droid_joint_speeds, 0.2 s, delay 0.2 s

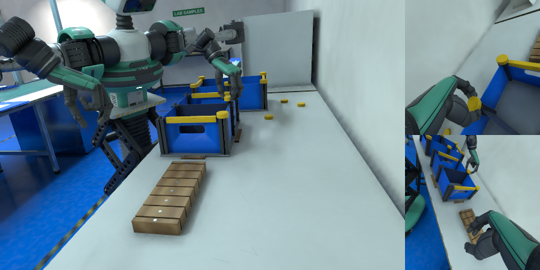R joints 109 87 -89 96 123 -81 -57, 446 -386 1008, -1 -1 -100, 38 92 -1, 21, tips 15 28 125, 24 64 126, 7 65 125, -10 40 66, -21 39 60. L joints 103 51 -92 128 55 -81 82, 470 97 951, 2 -3 -100, -100 -2 -2, 28, tips 15 -24 124, 24 -66 125, 7 -68 125, -10 -42 56, -22 -42 51. Torso joints 218. Base. Camera 1079 -660 1184, -66 66 -35, 73 68 -10

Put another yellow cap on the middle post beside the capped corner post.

[0.00, 0.00, 0.00, 0.00, 0.00, 0.00, 0.00, 0.77, 0.000, 0.000, 0.000, 0.000, 0.000, 0.000, 0.000, 0.000, 0.000, 0.000, 0.000, 0.000, 0.000, 0.000, 0.000, -0.03, 0.00, -0.02, 0.01, -0.04, 0.01, 0.02, 0.86, 0.000, 0.000, 0.000, 0.000, 0.000, 0.000, 0.000, 0.000, 0.000, 0.000, 0.000, 0.000, 0.000, 0.000, 0.000, 0.000, 0.000, 0.000, 0.00]
